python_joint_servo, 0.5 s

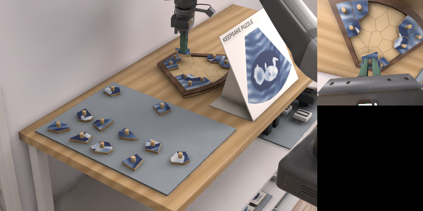R joints 13 69 40 0 71 -40, 738 -219 68, 0 0 -100, -45 89 0, 11. Torso joints 456. Base. Camera -273 1090 874, 55 -64 -53, -76 -65 1
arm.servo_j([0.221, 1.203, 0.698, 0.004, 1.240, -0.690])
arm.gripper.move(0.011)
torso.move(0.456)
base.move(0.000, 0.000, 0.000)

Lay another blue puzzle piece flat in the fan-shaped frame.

arm.servo_j([0.258, 1.257, 0.612, -0.003, 1.272, -0.735])
arm.gripper.move(0.000)
